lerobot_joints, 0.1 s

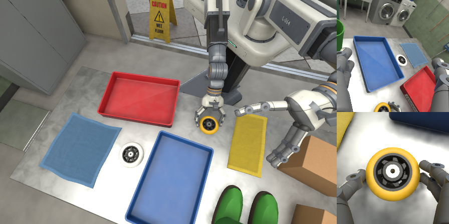R joints -54 75 94 -3 -36 92, 438 355 21, 39 50 -77, 80 -60 3, 86, tips 0 -52 146, 12 51 147, -12 51 147. L joints 58 106 10 59 -74 54, 491 498 359, 91 -10 -41, 10 -89 44, 126, tips 0 75 145, 12 -74 147, -12 -74 147. Torso joints 692. Camera 708 461 738, -19 -34 -92, -83 56 -4
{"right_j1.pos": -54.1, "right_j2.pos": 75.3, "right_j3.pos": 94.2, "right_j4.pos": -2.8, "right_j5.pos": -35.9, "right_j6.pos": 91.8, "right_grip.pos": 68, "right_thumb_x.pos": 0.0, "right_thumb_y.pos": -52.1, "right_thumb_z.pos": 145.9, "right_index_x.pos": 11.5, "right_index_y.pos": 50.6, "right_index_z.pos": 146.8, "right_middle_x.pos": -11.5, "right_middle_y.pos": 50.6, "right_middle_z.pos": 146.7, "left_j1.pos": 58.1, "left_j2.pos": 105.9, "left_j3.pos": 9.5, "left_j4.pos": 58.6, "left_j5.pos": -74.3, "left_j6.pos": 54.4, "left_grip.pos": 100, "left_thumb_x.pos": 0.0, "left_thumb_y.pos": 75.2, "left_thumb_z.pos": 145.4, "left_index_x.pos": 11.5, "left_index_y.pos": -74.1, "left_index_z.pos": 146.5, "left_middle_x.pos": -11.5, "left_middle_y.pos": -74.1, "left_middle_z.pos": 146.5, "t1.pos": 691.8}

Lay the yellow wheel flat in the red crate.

{"right_j1.pos": -54.0, "right_j2.pos": 76.1, "right_j3.pos": 91.0, "right_j4.pos": -2.9, "right_j5.pos": -36.6, "right_j6.pos": 92.6, "right_grip.pos": 56, "right_thumb_x.pos": 0.0, "right_thumb_y.pos": -36.4, "right_thumb_z.pos": 145.1, "right_index_x.pos": 11.5, "right_index_y.pos": 33.5, "right_index_z.pos": 145.9, "right_middle_x.pos": -11.5, "right_middle_y.pos": 36.4, "right_middle_z.pos": 146.7, "left_j1.pos": 58.1, "left_j2.pos": 105.9, "left_j3.pos": 9.5, "left_j4.pos": 58.6, "left_j5.pos": -74.3, "left_j6.pos": 54.4, "left_grip.pos": 100, "left_thumb_x.pos": 0.0, "left_thumb_y.pos": 75.2, "left_thumb_z.pos": 145.4, "left_index_x.pos": 11.5, "left_index_y.pos": -74.1, "left_index_z.pos": 146.5, "left_middle_x.pos": -11.5, "left_middle_y.pos": -74.1, "left_middle_z.pos": 146.5, "t1.pos": 691.7}
